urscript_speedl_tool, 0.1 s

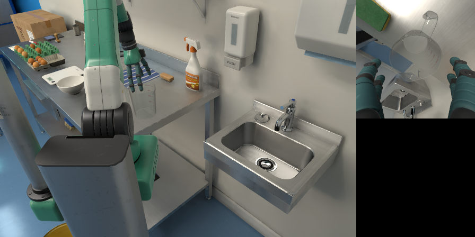R -189 511 1041, 17 98 -2, 14 0 99, 126, tips 18 -74 147, 18 74 147, -18 74 147, -18 -74 147. Camera 1586, -3 57 82, 100 6 0

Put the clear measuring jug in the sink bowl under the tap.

speedl(in_tool([0.006, -0.004, 0.064, 0.00, 0.00, 0.00]), a=5)
rq_move(0)
set_thumb([0.000, 0.000, 0.000])
set_index([0.000, 0.000, 0.000])
set_middle([0.000, 0.000, 0.000])
set_ring([0.000, 0.000, 0.000])
